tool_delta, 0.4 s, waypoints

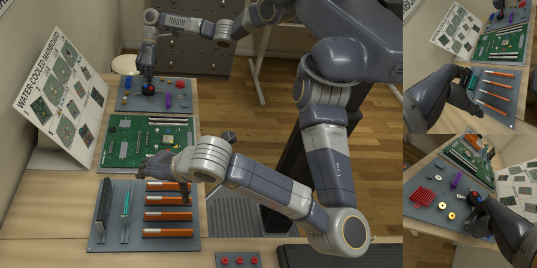R -131 809 1094, 0 100 0, -11 0 -99, 0, tips 15 36 124, 16 58 126, 7 43 71, -10 40 63, -21 39 57. L -14 633 437, 0 100 0, 75 0 -66, 96, tips 15 12 123, 21 -106 124, 4 -106 125, -13 -107 122, -28 -104 102. Base. Camera 825, 8 72 69, 99 -10 0

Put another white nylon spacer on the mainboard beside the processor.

R500500498t500509497i501492497m500500496r500500495l500501496 L499501501 B500500500
